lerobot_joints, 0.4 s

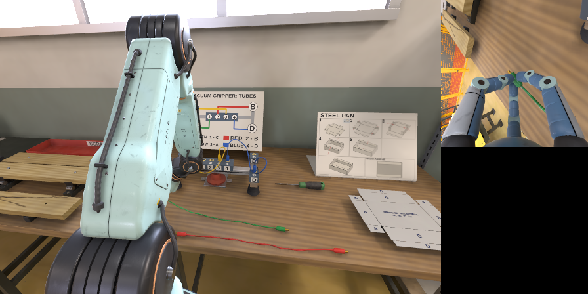R joints -3 36 126 83 45 20, 393 199 70, 4 71 -70, -5 -70 -71, 9, tips 0 -10 145, 13 5 145, -12 5 146. Torso joints 316. Base. Camera -146 -159 578, 87 14 -47, 14 -99 -3
{"j1.pos": -2.9, "j2.pos": 36.1, "j3.pos": 125.8, "j4.pos": 82.8, "j5.pos": 45.4, "j6.pos": 19.5, "grip.pos": 6, "thumb_x.pos": 0.0, "thumb_y.pos": -10.3, "thumb_z.pos": 144.5, "index_x.pos": 12.9, "index_y.pos": 4.5, "index_z.pos": 145.5, "middle_x.pos": -11.9, "middle_y.pos": 4.8, "middle_z.pos": 145.6, "t1.pos": 316.0, "forward.pos": 0.0, "left.pos": 0.0, "turn_left.pos": 0.0}

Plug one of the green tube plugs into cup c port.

{"j1.pos": -8.6, "j2.pos": 28.2, "j3.pos": 123.2, "j4.pos": 65.3, "j5.pos": 33.5, "j6.pos": 36.1, "grip.pos": 0, "thumb_x.pos": 0.0, "thumb_y.pos": -10.0, "thumb_z.pos": 144.4, "index_x.pos": 2.9, "index_y.pos": 3.3, "index_z.pos": 141.4, "middle_x.pos": -2.0, "middle_y.pos": 2.9, "middle_z.pos": 140.8, "t1.pos": 316.1, "forward.pos": 0.0, "left.pos": 0.0, "turn_left.pos": 0.0}
